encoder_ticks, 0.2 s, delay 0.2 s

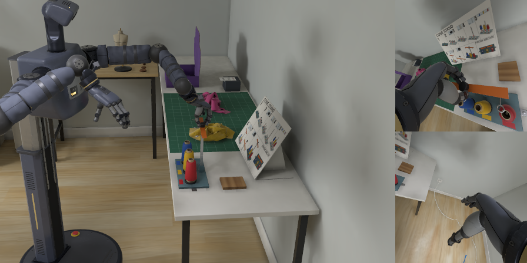R joints 88 78 -56 127 -98 91 -134, 439 -321 1248, 0 0 -100, 100 0 0, 96, tips 15 -12 123, 21 106 124, 4 106 125, -13 107 122, -28 104 102. L joints 94 27 -105 82 60 -91 112, 639 200 1048, 0 0 -100, -59 -81 0, 24, tips 16 -26 124, 23 -66 125, 6 -65 125, -10 -40 66, -21 -39 60. Torso joints 794. Base. Camera 1103 -1666 1903, -23 88 -42, 96 26 2
3051,2940,1413,3489,930,3083,523,96,15,-12,123,21,106,124,4,106,125,-13,107,122,-28,104,102,3113,2357,857,2983,2735,1017,3320,24,16,-26,124,23,-66,125,6,-65,125,-10,-40,66,-21,-39,60,794,0,0,2048

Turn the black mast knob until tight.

3051,2940,1413,3489,930,3083,523,96,15,-12,123,21,106,124,4,106,125,-13,107,122,-28,104,102,3113,2357,857,2983,2735,1018,3320,23,15,-24,124,24,-59,125,6,-65,125,-10,-40,66,-21,-39,59,794,0,0,2048
